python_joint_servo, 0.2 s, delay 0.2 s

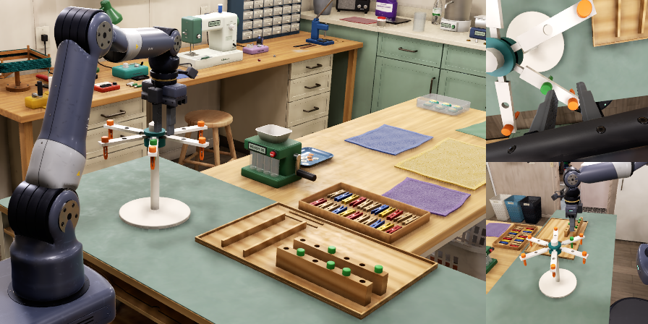R joints -18 30 67 0 83 11, 522 154 290, 0 0 -100, 13 -99 0, 30. Torso joints 581. Base. Camera -689 -1161 869, 71 61 -35, 66 -75 4
arm.servo_j([-0.320, 0.526, 1.172, 0.000, 1.443, 0.190])
arm.gripper.move(0.030)
torso.move(0.581)
base.move(0.000, 0.000, 0.000)

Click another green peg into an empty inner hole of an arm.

arm.servo_j([-0.074, 0.498, 1.166, 0.002, 1.477, 0.114])
